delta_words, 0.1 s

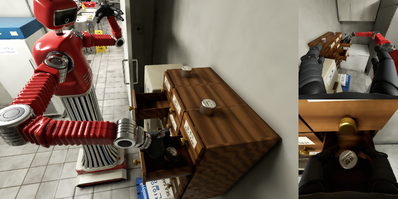R 114 535 313, 75 65 12, 16 0 -99, 39, tips 18 -28 146, 18 28 147, -18 29 147, -18 -29 147. L -230 195 990, 34 18 -92, -94 4 -34, 126, tips 18 74 147, 18 -74 147, -18 -74 147, -18 74 147. Camera 1848, 2 64 76, 100 -3 0

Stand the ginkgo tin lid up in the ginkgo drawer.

R right 6 down 16 away 1 tipaway 0i500500500m500488497r500513497 L right 0
